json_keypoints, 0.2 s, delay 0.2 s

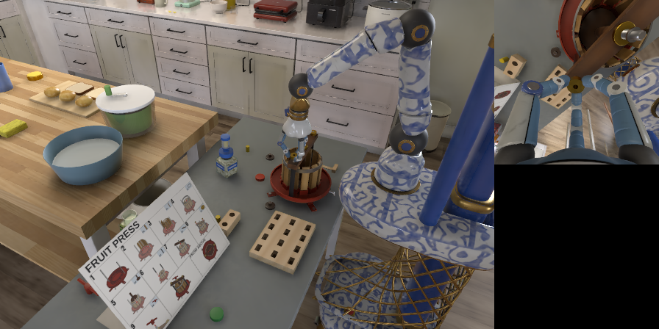R 383 131 1010, 1 -1 -100, -98 -22 0, 21, tips 0 -20 147, 15 9 146, -15 9 146. Base. Camera 73 1051 1703, 38 -70 -61, -89 -47 -1
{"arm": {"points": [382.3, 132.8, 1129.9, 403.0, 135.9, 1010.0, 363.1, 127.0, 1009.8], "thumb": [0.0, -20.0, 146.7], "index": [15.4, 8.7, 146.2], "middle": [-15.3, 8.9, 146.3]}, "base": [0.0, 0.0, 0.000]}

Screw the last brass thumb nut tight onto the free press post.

{"arm": {"points": [381.6, 134.8, 1128.7, 394.9, 136.2, 1008.7, 369.7, 130.6, 1008.6], "thumb": [0.0, -5.8, 140.5], "index": [-0.8, -1.7, 136.7], "middle": [0.7, -0.1, 138.3]}, "base": [0.0, 0.1, 0.000]}
